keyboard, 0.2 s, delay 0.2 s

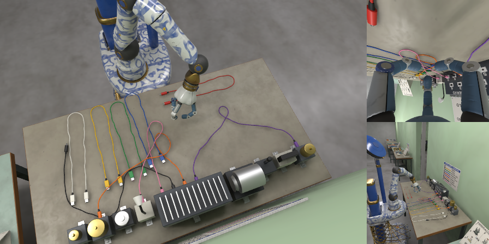R -1 1002 460, -30 83 -47, 49 -28 -82, 30, tips 0 -23 133, 20 12 133, -20 11 133. Base. Camera 1086, 2 92 40, 100 -2 0

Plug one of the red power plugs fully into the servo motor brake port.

> a6 f8 w23 e7 x1
